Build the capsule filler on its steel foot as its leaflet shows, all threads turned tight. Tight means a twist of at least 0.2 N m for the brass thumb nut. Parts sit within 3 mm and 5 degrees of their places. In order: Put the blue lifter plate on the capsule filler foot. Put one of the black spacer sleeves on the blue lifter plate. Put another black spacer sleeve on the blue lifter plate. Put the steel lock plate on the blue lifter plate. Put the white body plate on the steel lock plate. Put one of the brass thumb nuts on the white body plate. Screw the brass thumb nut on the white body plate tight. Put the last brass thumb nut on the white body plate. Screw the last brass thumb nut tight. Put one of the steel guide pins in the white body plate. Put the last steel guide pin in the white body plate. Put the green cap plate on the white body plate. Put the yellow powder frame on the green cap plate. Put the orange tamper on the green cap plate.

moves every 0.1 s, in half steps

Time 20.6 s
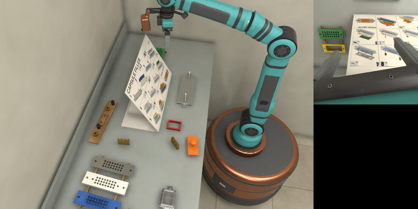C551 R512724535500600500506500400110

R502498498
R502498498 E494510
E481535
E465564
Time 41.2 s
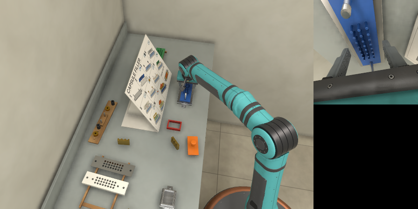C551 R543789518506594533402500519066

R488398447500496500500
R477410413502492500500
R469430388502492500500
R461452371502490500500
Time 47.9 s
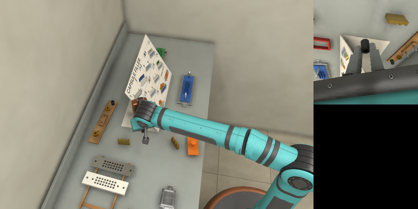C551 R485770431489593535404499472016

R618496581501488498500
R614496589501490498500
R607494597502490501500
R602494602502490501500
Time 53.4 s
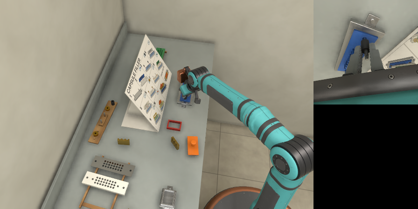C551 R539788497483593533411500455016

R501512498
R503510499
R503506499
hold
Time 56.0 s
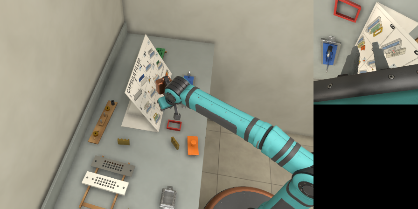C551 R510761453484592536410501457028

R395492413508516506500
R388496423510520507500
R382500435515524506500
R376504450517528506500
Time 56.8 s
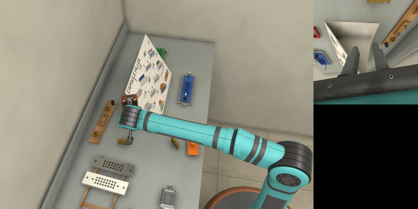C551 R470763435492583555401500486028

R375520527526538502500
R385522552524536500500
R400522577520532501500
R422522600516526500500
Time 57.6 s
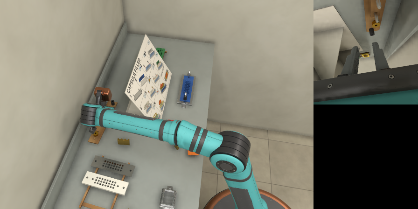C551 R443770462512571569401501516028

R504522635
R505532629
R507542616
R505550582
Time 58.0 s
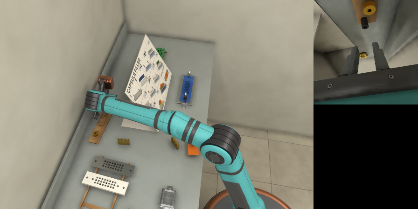C551 R443775482512571569401501516028

R504548548
R503532518
hold
R502502500
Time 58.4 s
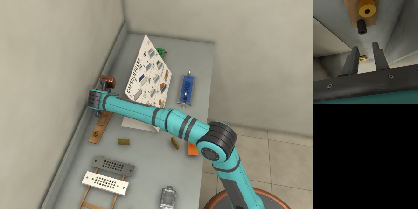C551 R443783491511571570401501516028

hold
hold
R502518498
R504540497
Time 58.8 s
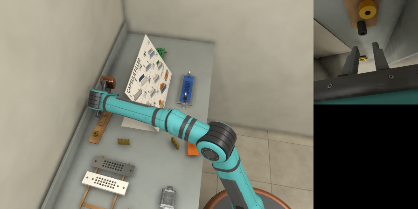C551 R443784491511571570401501516028

R502554498
R502550498
R502534498
hold
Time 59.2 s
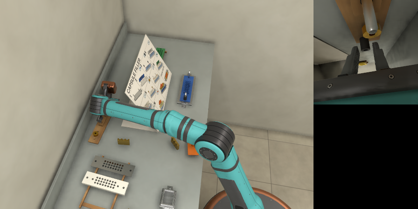C551 R443792491512571570401501516028

hold
R502498498500500502481
hold
hold
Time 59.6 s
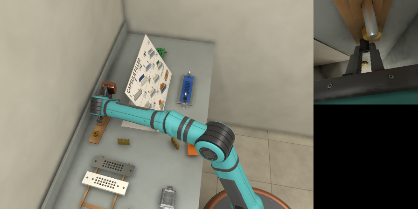C551 R443793491511571570401500516017

hold
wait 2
R502466500
R501436496
R500404474500498500500
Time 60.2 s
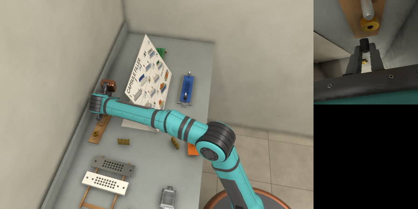C551 R443789491511571570401500516017

R498394448500496500500
R496408410500492500500
R493430384500490500500
R493456366500490500500
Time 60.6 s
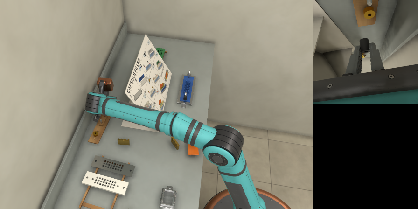C551 R442773476508571570401500511017

R495468358500490500500
R507474356500490500500
R523472359500488500500
R550466374498490500500
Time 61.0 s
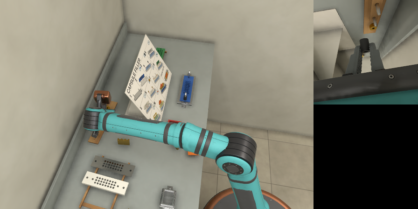C551 R443769453504570571400500505017

R577462389498492500500
R602458415498494500500
R622456440
R633454467
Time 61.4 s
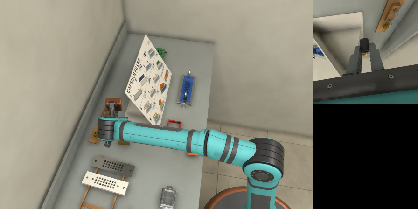C551 R460763439501571571400500501017

R640456486
R640458502
R640460516
R638466532
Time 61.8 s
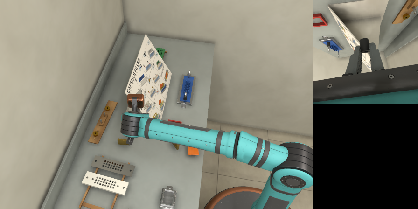C551 R483756440501571570400500501017

R635472548500498500500
R629480564500496500500
R621486577500492500500
R610492592500492500500
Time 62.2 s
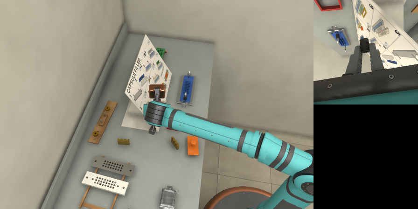C551 R503753451499571570400500498017

R601498601502490500500
R591506612502490500500
R582510617502488500500
R572514624502486500500
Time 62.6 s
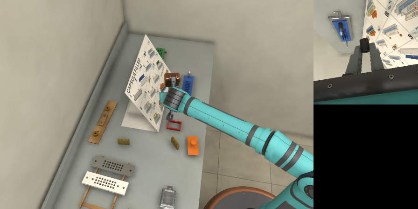C551 R517754467495571570400500493017

R563518629500486500500
R558522632500486500500
R555522633502486500500
R555524632502486500500
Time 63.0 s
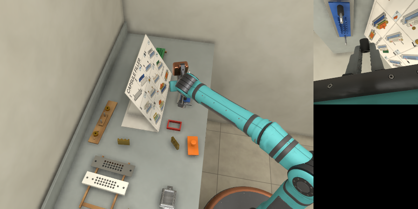C551 R528759491488572569401500484017

R555522632502486500500
R554524633502486500500
R553526633502486500500
R553528632502486500500
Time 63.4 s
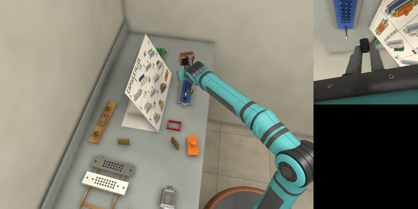C551 R536763513483571568403500475017

R553532630500486500500
R552538625500486500500
R548544616500486500500
R537546589502490501500
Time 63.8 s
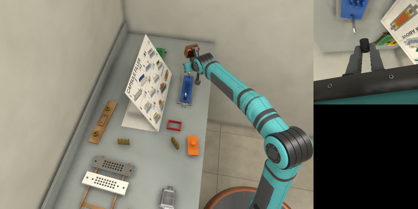C551 R544770534477572566405500468017

R527546558
R515530529
hold
R504502501
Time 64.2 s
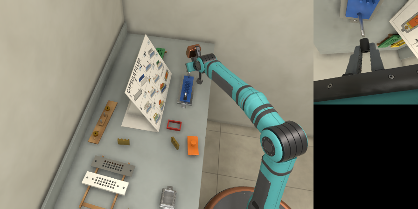C551 R547775539476571566406500466017

hold
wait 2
R501500498
R503504499
R503508499
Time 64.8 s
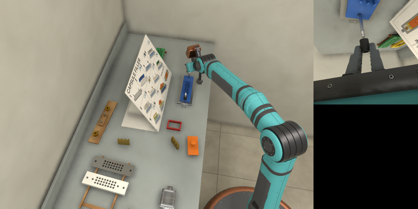C551 R547776539476571566406500466017

R503510499
R501512498
R501512496
R503512497
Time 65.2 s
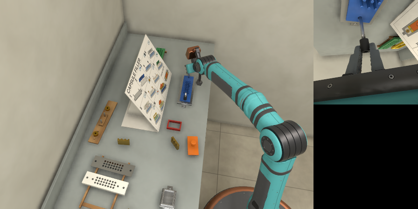C551 R547778539476571566406500466017

R503512499
R501510503
R500508500
R499502497
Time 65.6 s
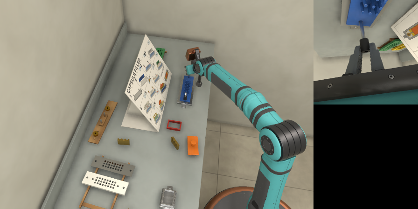C551 R547780540476571566406500466017

R502500494
hold
R506498496
R506496500
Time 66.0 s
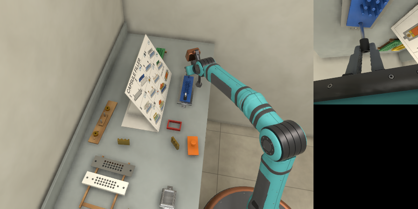C551 R547781539476571566406500466017

R504496501
R501496503
R500496500
R499496497
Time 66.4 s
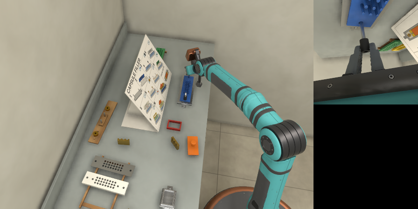C551 R547781539476572566406500466017

R499500496
R501506496
R503510497
R504512499
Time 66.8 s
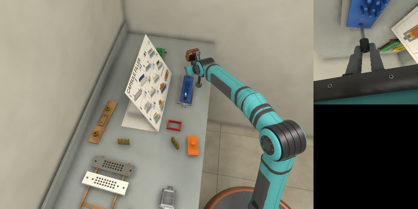C551 R546782539476571566406500466017

R504512499
R503512499
R501512498
R501512498
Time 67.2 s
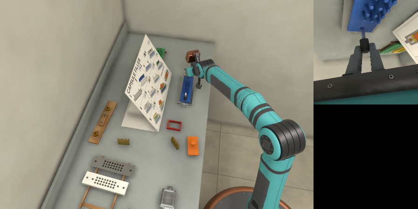C551 R547784539476571566406500466017

R503512497
R503512497
R503510497
R503510499
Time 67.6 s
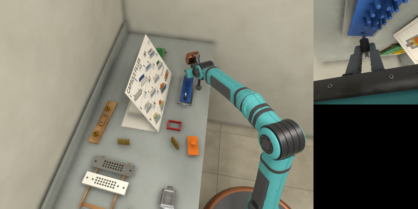C551 R547787539476571566406500466017

R503512499
R503512499
R501512498
R501512498
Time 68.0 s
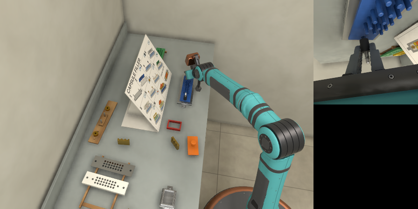C551 R547789539476571566406500466017

R501510498
hold
R503500499
hold
hold
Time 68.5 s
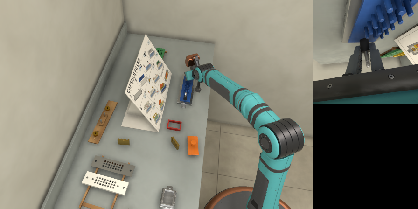C551 R547791539476571566406500466017

R503498499500500500500
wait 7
R503496499500500500511
hold
hold
hold
hold
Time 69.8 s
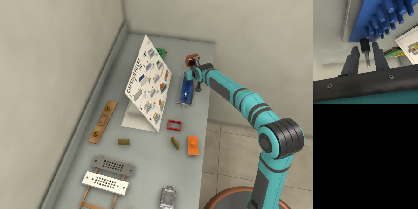C551 R547790539476571566406500466028

hold
R501472498
R499444496498500499500
R494412481
R488396464
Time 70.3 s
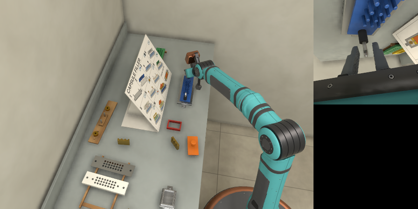C551 R546784539476572566406500466028

R473404433
R462426406
R452448385
R448462377
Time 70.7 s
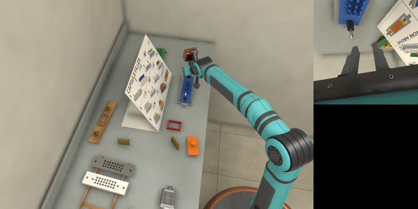C551 R540770526477572566406500466028

R447472375
R446478372
R444482372500498500500
R444484372
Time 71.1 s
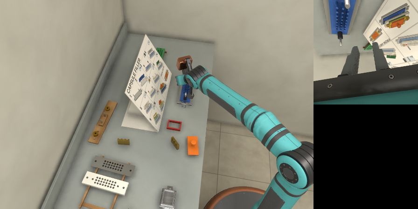C551 R531767505477572566406500466028

R441486373498494499500
R442488373496494499500
R441486372496492500500
R438488371494490500500
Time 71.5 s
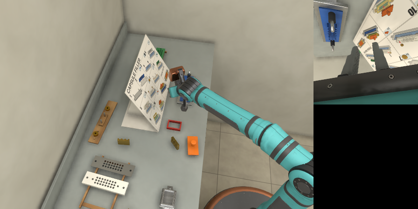C551 R521765484475572564407501464028

R435488374494484500500
R432492375491480496500
R427494375489474495500
R425498377485468493503
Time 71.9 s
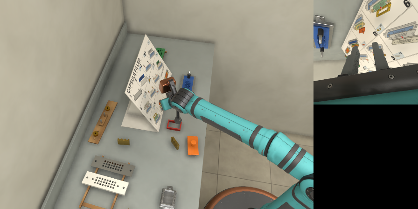C551 R510764463471575559411501455028

R421500381484462492500
R419504388483458490504
R413508390483456489500
R410512393484456488507
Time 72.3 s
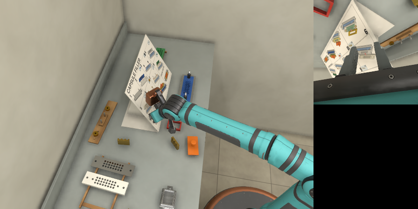C551 R496764444464582545423501436034

R406514391485456487500
R404518392487458488508
R402522394488460487500
R402522394488460486510
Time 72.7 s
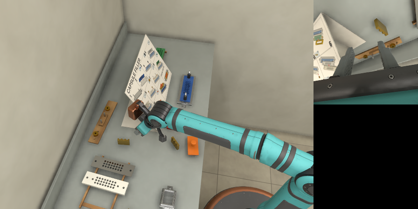C551 R483767429461587532438501422049

R402524396489462486500
R402526397489462488508
R403532400490464487500
R407540405492466489505
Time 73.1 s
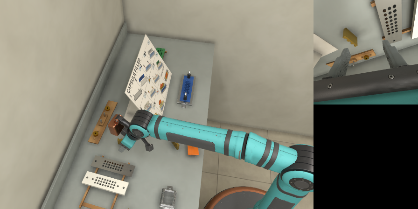C551 R467771412464591519456501410067

R417560417495470489500
R434574434496476491500
R460578459496484495500
R481566479
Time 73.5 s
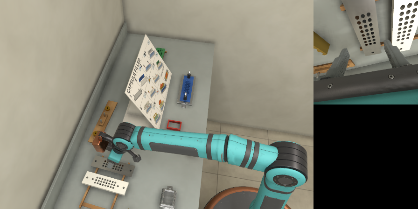C551 R453783398468594510472501404072

R496542493
hold
hold
hold
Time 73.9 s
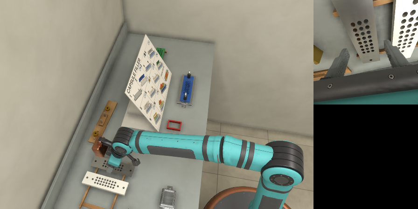C551 R452789397467594509473500404072

hold
R502514499
R502530499
R502540499
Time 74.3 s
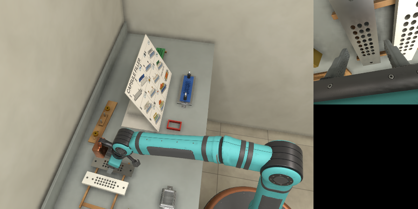C551 R452792397467594509473500404072

R502536499
R502524499
hold
hold
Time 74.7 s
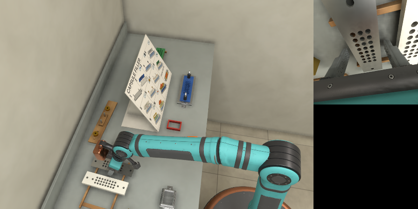C551 R452796397467594509473500404072

R501498498500500500471
hold
hold
hold
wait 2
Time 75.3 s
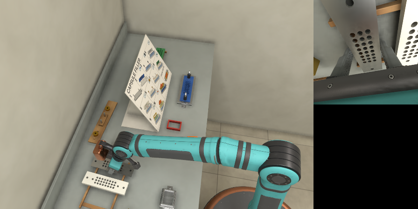C551 R452796397467594509473500404056

R502470499
R504440501
R518406503502504499500
R540388508502508499500
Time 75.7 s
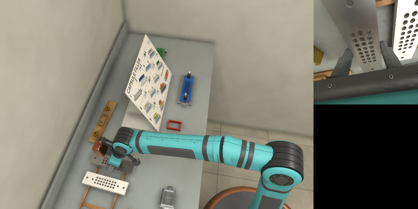C551 R453787398468594509472500404056

R568394514501516502500
R596410521501524502500
R616432527501528502500
R626448530500530500500
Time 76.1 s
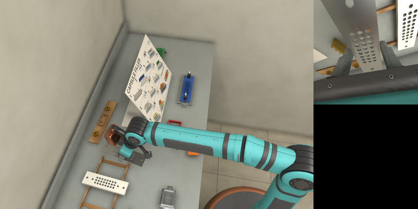C551 R466774401468594513462500408056

R630460537500532500500
R632468542499536498500
R631476551502538499500
R631484560502540499500
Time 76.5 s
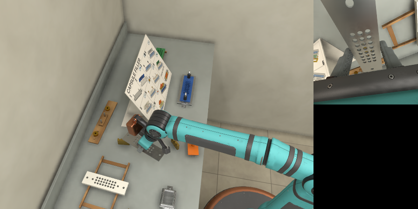C551 R490768409472594519442499418056

R626492570502542499500
R622500576502544499500
R615508586502546499500
R610514591501546499500
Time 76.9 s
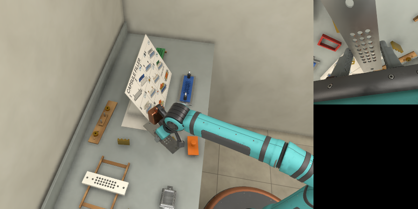C551 R509769422478594526424499435056

R601516600501546499500
R594514607501544498500
R582514617501544498500
R573512623501542498500
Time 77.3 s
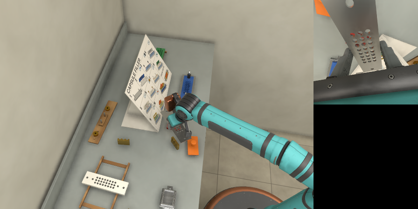C551 R523771437484594530411500454056

R562508627500540500500
R556506630500538500500
R548504634500536500500
R543502635503534499500
